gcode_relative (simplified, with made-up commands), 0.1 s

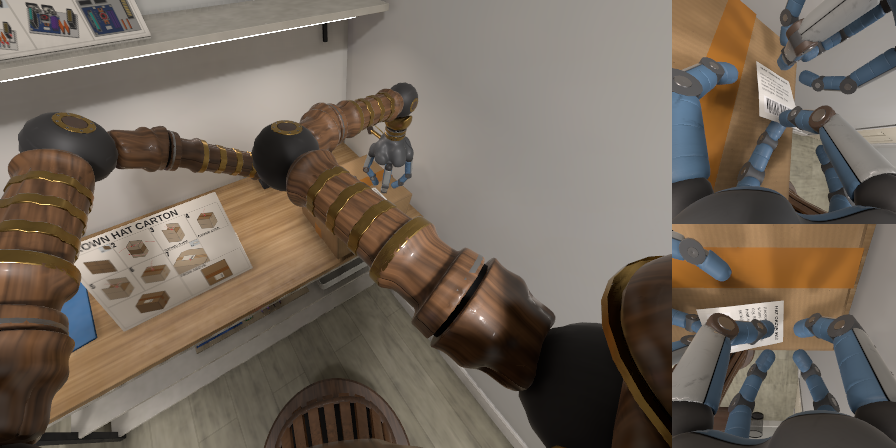R 739 -302 235, -1 1 -100, -39 -92 0, 42, tips 0 -30 179, 30 0 179, 0 31 179, -31 0 179. L 707 -201 221, -3 -87 -50, 7 -50 86, 0, tips 0 5 175, 84 0 179, 0 -10 178, -85 0 179. Base. Camera 114 -14 846, 61 -11 -78, -18 -98 0

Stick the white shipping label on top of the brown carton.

T1 G91 G1 X-1.2 Y2.4 Z-5.6 A0.0 B0.0 C0.0 S41.9
T2 G91 G1 X-0.7 Y1.0 Z-2.2 A0.8 B0.5 C-0.1 S0.0
